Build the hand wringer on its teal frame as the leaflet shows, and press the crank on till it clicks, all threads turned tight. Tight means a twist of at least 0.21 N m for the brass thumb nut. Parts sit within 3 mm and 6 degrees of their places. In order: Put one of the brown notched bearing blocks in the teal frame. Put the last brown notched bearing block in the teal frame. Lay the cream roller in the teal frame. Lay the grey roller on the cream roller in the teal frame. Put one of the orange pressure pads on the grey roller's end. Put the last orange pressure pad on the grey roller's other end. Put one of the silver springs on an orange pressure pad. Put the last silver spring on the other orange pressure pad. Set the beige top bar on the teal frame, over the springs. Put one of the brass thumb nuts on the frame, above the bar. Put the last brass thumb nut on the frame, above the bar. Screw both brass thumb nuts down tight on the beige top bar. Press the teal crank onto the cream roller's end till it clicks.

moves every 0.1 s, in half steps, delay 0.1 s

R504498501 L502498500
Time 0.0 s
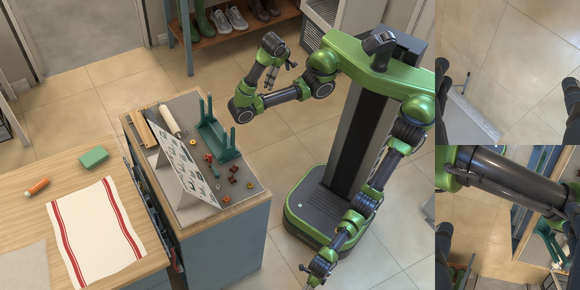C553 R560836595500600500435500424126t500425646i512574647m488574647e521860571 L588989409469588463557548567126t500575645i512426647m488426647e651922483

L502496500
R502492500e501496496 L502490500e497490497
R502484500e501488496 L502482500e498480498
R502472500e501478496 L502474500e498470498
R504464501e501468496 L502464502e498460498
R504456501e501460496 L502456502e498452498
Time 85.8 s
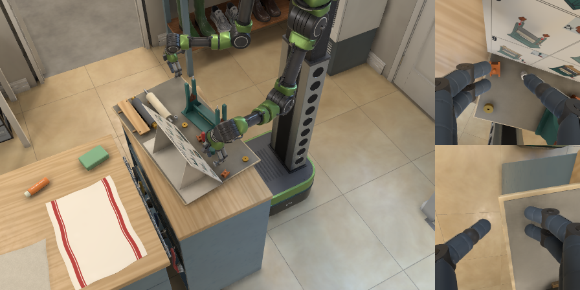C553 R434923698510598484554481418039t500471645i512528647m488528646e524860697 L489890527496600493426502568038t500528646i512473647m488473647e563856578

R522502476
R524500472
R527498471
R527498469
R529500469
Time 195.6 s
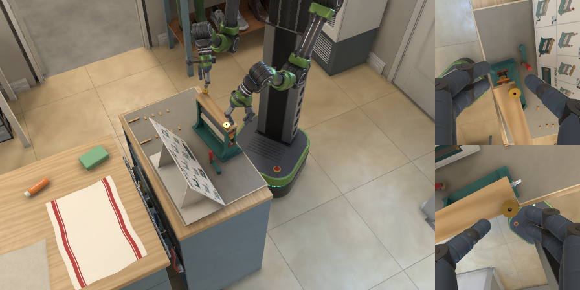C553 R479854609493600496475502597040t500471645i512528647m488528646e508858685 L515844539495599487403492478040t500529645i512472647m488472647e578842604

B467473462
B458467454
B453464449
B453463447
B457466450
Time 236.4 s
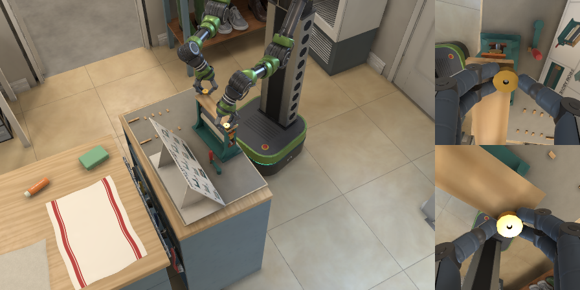C553 R480870609500600500406500535020t500481644i512519646m488518645e495823695 L503870556501600501413501451019t500519643i512483646m488482645e564839635

R499496504498648500500 L499496506500648502500m500509498
R499496504498654500500 L499496506502654502500t500490497
R500496502498646502500t500512496i500491497m500491497 L499496506502646502500t500491498i500508498m500507498
R500496502496604501500t500504499i500497499m500497499 L499496506502606502500t500497499i500502499m500502499
R500496502496548501500t500499500i500501500m500501500 L499496504502550502500t500501500i500499500m500499500
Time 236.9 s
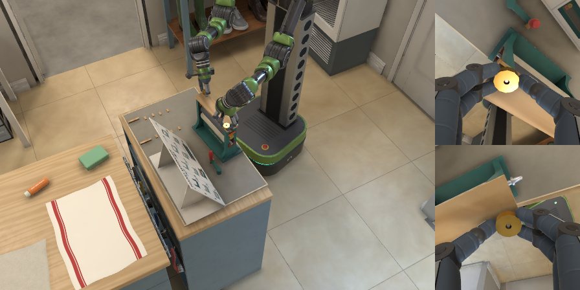C553 R479870609500600501481499598021t500480644i512518646m488518646e502836705 L503870556502600500412502548020t500520644i512483646m488482646e561829623

R501498504498474500500t500498500i500502500m500502500 L499496504500474502500t500502500i500498500m500498500
R501498504500414500500 L500496502500414500500
R501498504500374500500 L502498502500374500500
R501498504500358500500 L502498502500358500500
R502496502498352498500 L500498502500352502500t500499499
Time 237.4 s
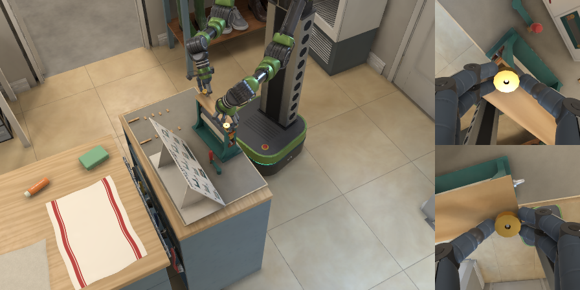C553 R479870609499600501449499586025t500478644i512520646m488520646e500835705 L503870556502600501401501516025t500522644i512481646m488480646e562831625

R503496503498358498500t500498501i500501500m500501500 L500496502498358502500t500499501m500502500
R503496503499392496500t500505499i500495499m500496499 L500496502497392503500t500501502
R503496505498442498500t500512496i500490497m500490497 L497496503498444502500t500496500i500504499m500504499
R501498504500520500500t500517493i500486495m500486495 L499498506500520502500t500489496i500509497m500509497
R500498502500586500500t500514495m500488496 L499496506500586500500t500485493i500513495m500513495
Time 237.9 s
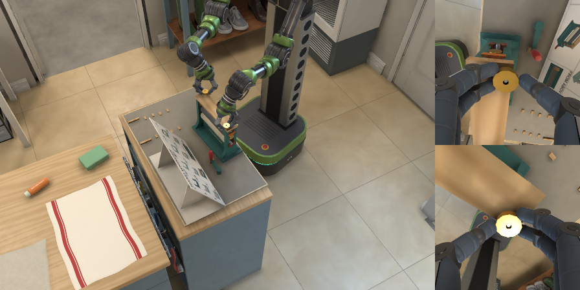C553 R480870609500600500404500527020t500481644i512518646m488518645e494822695 L503870556500600501418501443023t500520645i512482646m488480646e564839635

R500496502500630500500t500512496i500489497m500489497 L499496506500630500500t500486494i500513496m500513496
R500496502498648500500t500509498i500492498m500491498 L499496506500648502500t500490497i500509498m500510498
R500496502498654500500m500492498 L499494506500654502500t500488496i500509497m500510497
R500496502496646501500t500507498i500494498m500494498 L499494506501646504500t500490497i500507498m500508498
R500496502496604501500t500503499i500498499m500498499 L499496506501606504500t500496499i500502499m500503499
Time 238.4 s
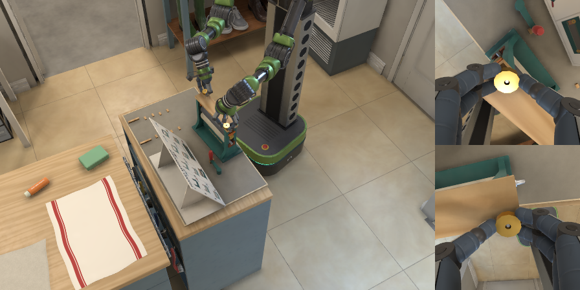C553 R479870609500600502463498593020t500480644i512517646m488517646e500834704 L503870556502600500405502530020t500520644i512484646m488482646e563832626

R502496502496548501500t500500499i500501500m500501500 L499496506502550502500t500501500i500499500m500499500
R502498502498474500500t500498500i500502500m500502500 L499496504500474500500t500502500i500498500m500498500
R501498504500414500500 L499496504500414500500
R501498504500374500500t500499500 L501498504500374500500
R501498504500356498500 L502498502500358502500t500499499m500500499
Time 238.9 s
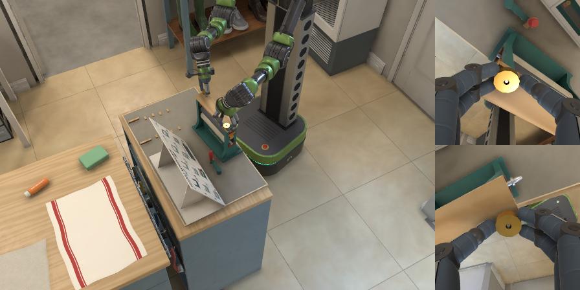C553 R479870609499600501467499594024t500478644i512520646m488520646e502837706 L503870556501600500406501535025t500522644i512482646m488479646e561828623

R503498503498352498500 L500498502500352502500
R503496503498358498500t500497501i500501500m500501500 L500496502498358502500t500503502i500498501m500502501
R503496503498392498500t500504499i500496499m500496499 L498496502498392502500t500496500i500504499m500504500
R501496504498442498500t500512496i500490497m500490497 L497496503498444502500t500489497i500509497m500510497
R501498504500520498500t500517494i500486496m500486496 L499496504500520502500t500482493i500514495m500514495
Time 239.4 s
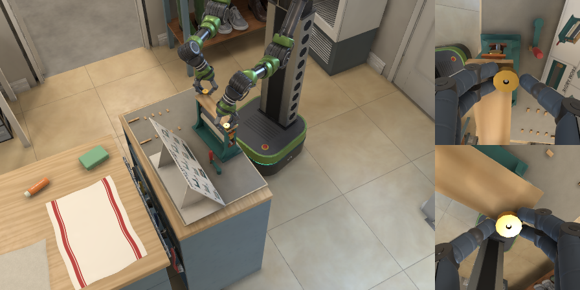C553 R480870609499600500404499530023t500479644i512519646m488519646e495824696 L503870556501600501416501446023t500521645i512482646m488480646e564839634

R500498502500586500500 L499496506500586500500
R500498502500630500500t500515495i500486496m500487496 L499496506500630500500t500488495i500512496m500512496
R500496502498648500500i500487496 L499496506500648502500t500491497i500509497m500509497
R499496504498654500500 L499494506500654502500t500490497i500510497
R500496502496646499500t500512496i500491497m500491497 L499494506501646504500t500491497i500508498m500507498
